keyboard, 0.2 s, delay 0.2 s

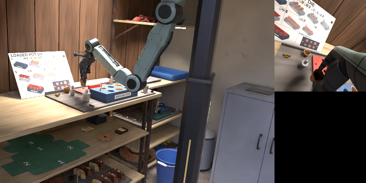R -314 386 1683, -1 100 1, -38 -1 92, 22, tips 19 26 149, 20 82 151, 8 52 85, -13 49 76. Base. Camera 528, 2 25 97, 100 -8 0

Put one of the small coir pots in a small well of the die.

> d43 r11 w2 x4
